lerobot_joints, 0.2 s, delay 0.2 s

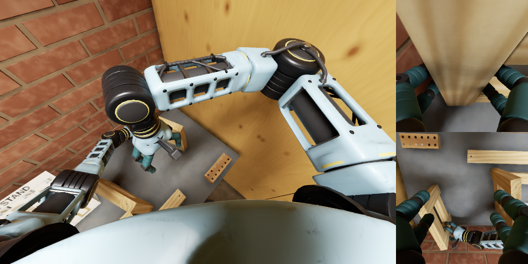R joints 93 3 -84 110 95 -95 -26, 288 76 1225, 0 0 -100, -67 74 0, 84, tips 19 -50 131, 19 50 131, -19 50 131, -19 -50 131. L joints 30 20 -25 33 115 -35 -9, 631 250 908, 71 -50 -49, -56 -83 4, 56, tips 20 36 131, 19 -37 131, -19 -38 131, -19 35 131. Torso joints 914. Base. Camera 121 -8 1598, 51 -7 -86, -13 -99 0
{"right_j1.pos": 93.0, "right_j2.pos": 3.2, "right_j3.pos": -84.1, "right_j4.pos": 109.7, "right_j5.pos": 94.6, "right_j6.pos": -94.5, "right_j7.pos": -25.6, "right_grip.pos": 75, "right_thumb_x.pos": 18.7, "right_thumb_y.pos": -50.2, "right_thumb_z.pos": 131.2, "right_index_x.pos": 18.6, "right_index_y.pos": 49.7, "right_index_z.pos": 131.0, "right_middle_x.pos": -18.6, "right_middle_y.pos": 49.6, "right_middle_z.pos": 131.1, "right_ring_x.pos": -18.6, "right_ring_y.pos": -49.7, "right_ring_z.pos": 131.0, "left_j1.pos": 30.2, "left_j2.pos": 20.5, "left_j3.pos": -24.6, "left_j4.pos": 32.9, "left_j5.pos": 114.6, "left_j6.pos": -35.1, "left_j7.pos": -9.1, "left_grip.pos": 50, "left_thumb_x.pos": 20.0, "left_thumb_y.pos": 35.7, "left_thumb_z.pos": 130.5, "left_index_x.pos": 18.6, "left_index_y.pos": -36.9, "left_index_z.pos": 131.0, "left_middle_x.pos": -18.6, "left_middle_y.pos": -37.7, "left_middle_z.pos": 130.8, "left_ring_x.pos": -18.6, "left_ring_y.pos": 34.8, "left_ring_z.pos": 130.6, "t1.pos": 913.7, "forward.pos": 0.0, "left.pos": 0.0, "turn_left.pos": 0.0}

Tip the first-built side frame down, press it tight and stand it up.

{"right_j1.pos": 93.0, "right_j2.pos": 3.2, "right_j3.pos": -84.1, "right_j4.pos": 109.7, "right_j5.pos": 94.7, "right_j6.pos": -94.6, "right_j7.pos": -25.5, "right_grip.pos": 75, "right_thumb_x.pos": 18.7, "right_thumb_y.pos": -50.4, "right_thumb_z.pos": 130.9, "right_index_x.pos": 18.6, "right_index_y.pos": 50.1, "right_index_z.pos": 131.0, "right_middle_x.pos": -18.6, "right_middle_y.pos": 50.4, "right_middle_z.pos": 130.8, "right_ring_x.pos": -18.6, "right_ring_y.pos": -49.7, "right_ring_z.pos": 130.9, "left_j1.pos": 28.9, "left_j2.pos": 20.9, "left_j3.pos": -25.0, "left_j4.pos": 35.4, "left_j5.pos": 113.4, "left_j6.pos": -32.9, "left_j7.pos": -10.0, "left_grip.pos": 54, "left_thumb_x.pos": 20.0, "left_thumb_y.pos": 38.6, "left_thumb_z.pos": 130.5, "left_index_x.pos": 18.6, "left_index_y.pos": -39.8, "left_index_z.pos": 130.9, "left_middle_x.pos": -18.6, "left_middle_y.pos": -40.7, "left_middle_z.pos": 130.8, "left_ring_x.pos": -18.6, "left_ring_y.pos": 37.7, "left_ring_z.pos": 130.6, "t1.pos": 913.6, "forward.pos": -0.3, "left.pos": 0.1, "turn_left.pos": 0.0}
